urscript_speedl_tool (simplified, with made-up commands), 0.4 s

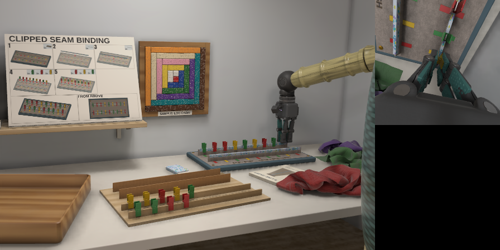R 404 357 1631, 0 100 1, -37 0 93, 11. Base. Camera 1200, 0 19 98, 100 -2 0

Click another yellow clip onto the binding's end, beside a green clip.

speedl(in_tool([0.001, -0.002, 0.039, 0.00, 0.00, 0.00]), a=5)
rq_move(255)
set_base([0.000, 0.000, 0.000])
